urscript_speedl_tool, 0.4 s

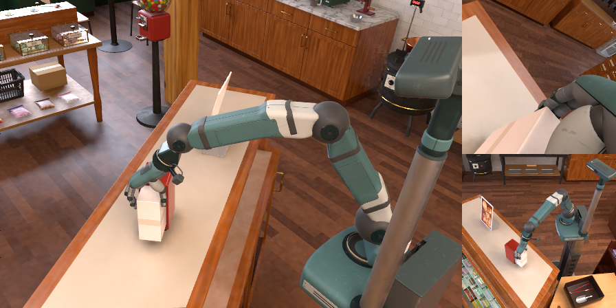R -167 836 933, 12 99 6, -99 12 1, 58, tips 16 9 124, 21 82 125, 5 82 125. Camera 2242, 4 57 82, 100 -7 0

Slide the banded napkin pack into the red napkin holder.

speedl(in_tool([-0.061, -0.001, 0.007, -0.01, 0.00, 0.08]), a=5)
rq_move(140)
set_thumb([0.002, 0.000, 0.002])
set_index([0.000, 0.000, 0.000])
set_middle([0.000, 0.000, 0.000])
